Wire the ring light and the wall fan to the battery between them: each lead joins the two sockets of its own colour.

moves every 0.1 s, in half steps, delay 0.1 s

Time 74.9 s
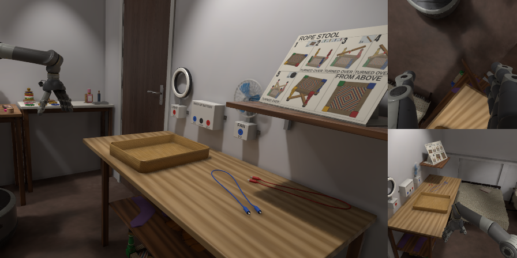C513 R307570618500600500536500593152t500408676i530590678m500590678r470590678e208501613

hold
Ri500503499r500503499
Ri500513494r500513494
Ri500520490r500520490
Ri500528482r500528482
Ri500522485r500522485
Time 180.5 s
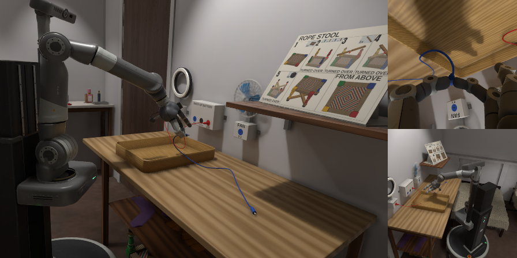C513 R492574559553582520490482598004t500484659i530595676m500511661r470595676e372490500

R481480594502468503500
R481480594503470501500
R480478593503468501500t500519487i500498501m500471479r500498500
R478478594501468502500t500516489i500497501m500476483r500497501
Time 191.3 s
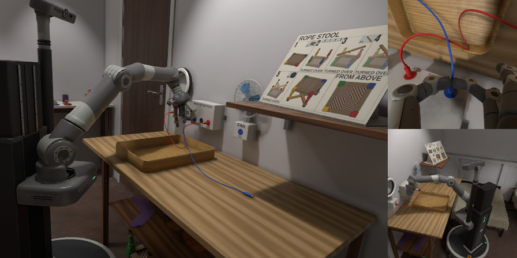C513 R500570623547588494443535574000t500485659i530601673m500508660r470602673e416515543

R492486498507500503500t500490501i500514490m500515501r500514490
R486482493512500507500t500495500i500508494m500507501r500509493
R477472491517498511500t500499500i500506495m500502501r500507495
R472462480523500516500i500502498m500499501
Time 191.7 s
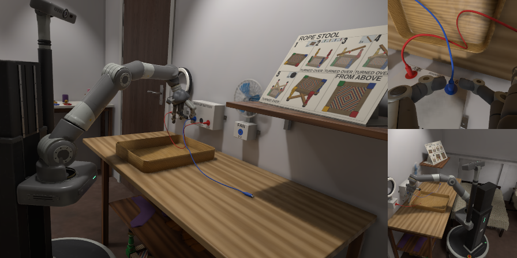C513 R497567623544590500442529576024t500476658i530624658m500523660r470622659e415511537

R466460467528502520500i500502498
R472464447527506518500i500503497m500499500
R478474431524510515500
R491492415516516509500
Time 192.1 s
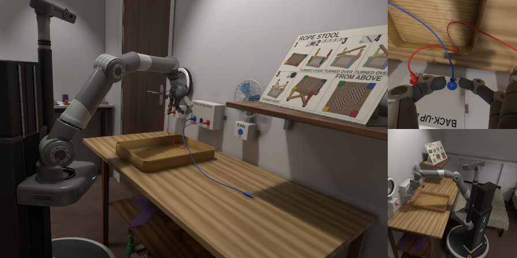C513 R491560616534593515441509580023t500476658i530622659m500522660r470625657e411503525

R502504402509520503500
R508512401507522500500
R512512398503524498500
R511514397503524498500
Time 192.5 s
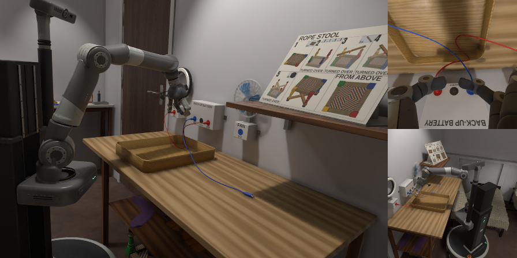C513 R491560596534592520453499588022t500476658i530622659m500522660r470625657e400495511

R512514398503524498500
R512514398502524496500
R513518400501524497500
R516522401501524497500
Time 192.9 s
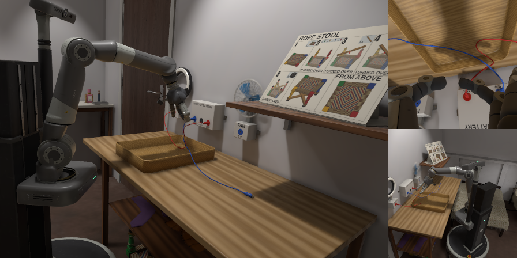C513 R494563574539591516470497595022t500476658i530622659m500522660r470625657e388491503

R521524402502524496500
R522524403502524496500
R523526405501524494500
R523528405501524494500
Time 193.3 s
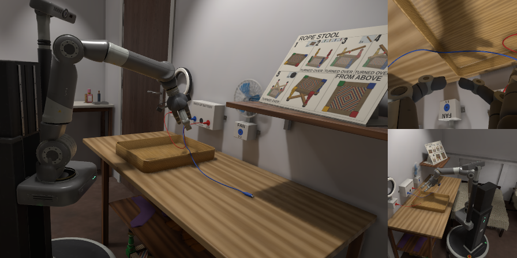C513 R498568552544589510487495599022t500476658i530622659m500522660r470625657e381490499

R523526405501524494500
R524526402501526494500
R523528405501526494500
R523528405499524496500
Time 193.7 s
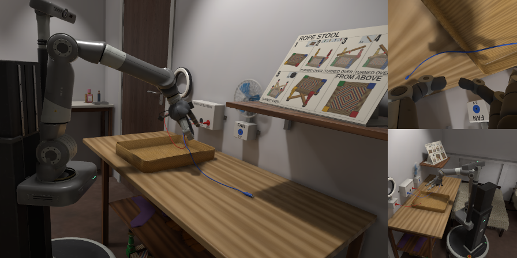C513 R504575528549587501509494599022t500476658i530622659m500522660r470625657e379490497

R525528404499524496500
R526530406501524494500
R527530407501524494500
R528534409499526496500
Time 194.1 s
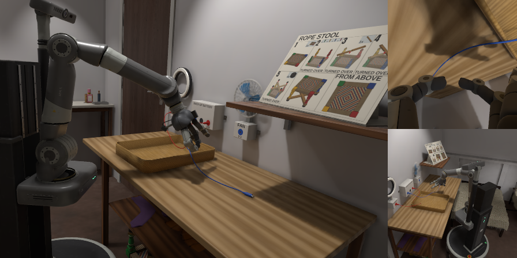C513 R510581507552585493526492596022t500476658i530622659m500522660r470625657e383490496

R532538411498526494500
R536538413498524494500
R535538416498524494500
R536540413498524494500
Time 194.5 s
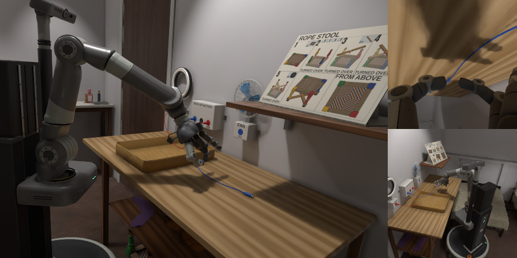C513 R517588490553584484542491590022t500476658i530622659m500522660r470625657e390491495

R537542415498524494500
R540538420498524494500
R545534434498522494500
R556528458498516494500
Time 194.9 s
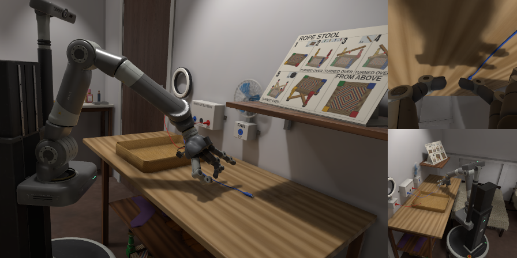C513 R527598469551581473559489580022t500476658i530622659m500522660r470625657e406496493

R568520483498512497500
R582512511
R590504531
R585502537
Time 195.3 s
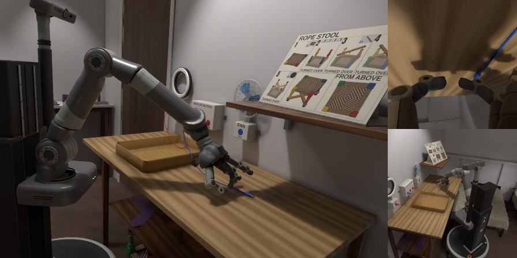C513 R540602466550580468565489575022t500476658i530622659m500522660r470625657e417501494

R573502533
R550500524
R531500518
R514498507
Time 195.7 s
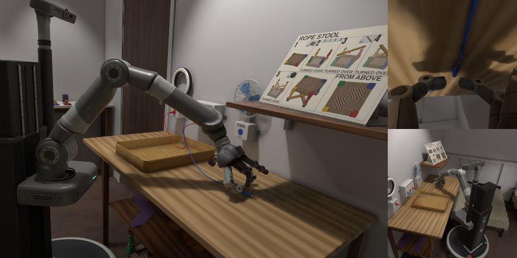C513 R556603473550580468565489575022t500476658i530622659m500522660r470625657e430509496

hold
hold
hold
R502506499503502501500
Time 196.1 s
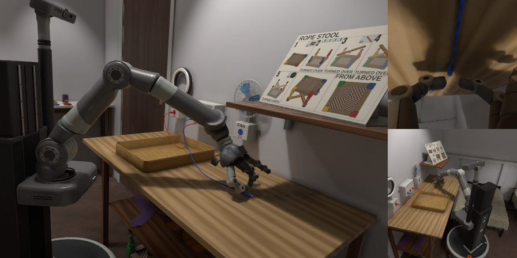C513 R557603474551580468565489576022t500476658i530622659m500522660r470625657e431510496

R501510497506504506500
R502516496508504509500
R503518498510504508500
R502518499506504506500
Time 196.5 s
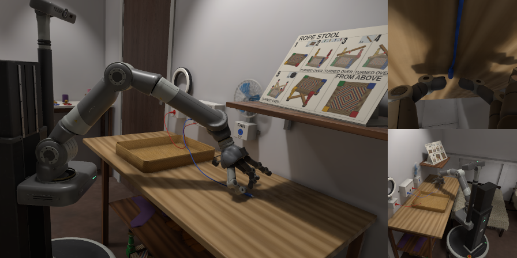C513 R558605473547583470567488574022t500476658i530622659m500522660r470625657e433511494

R500516500505500504500
R500510500
hold
R500502500
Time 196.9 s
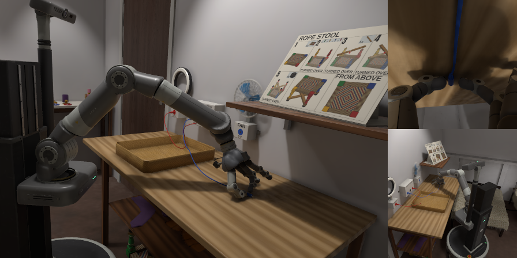C513 R558608473544585473568488572022t500476658i530622659m500522660r470625657e435513493

hold
R500502500
hold
Rt500503500i500502498m500495500
R498502501t500504500
R498502504t500504500m500495500
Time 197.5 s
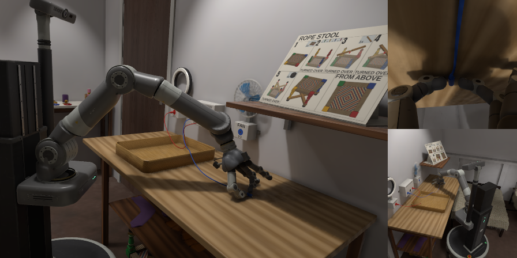C513 R558608473544585473568488572019t500478658i530622659m500520660r470625657e435513493

R498502504t500504500i500503497m500495499
Rm500495499
Rt500503500m500495500
Rt500503500m500495500
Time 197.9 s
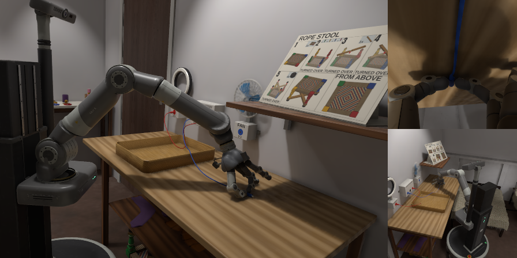C513 R557608473544585473568488572009t500482658i530621660m500514660r470625657e435513493

Rt500504500m500495500
Rt500502499m500496498r500499501
R500496500499502498500i500502498m500496497r500497503
R497490499497502495500t500504498i500501499m500493496r500495504
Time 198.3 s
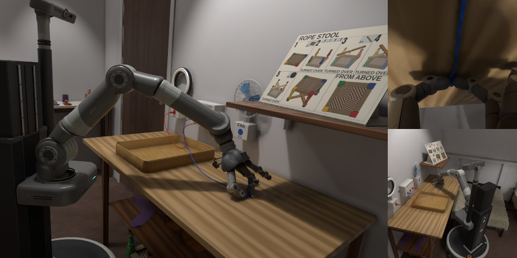C513 R557608473544585473568488572006t500483658i530621660m500512660r470624657e435513493

R488484496493500493500i500499500
R473478489493502493500t500505497i500499501m500492496r500496503
R452480482494502494500i500498501r500492506
R433484472494500494500t500506497i500499501m500491496
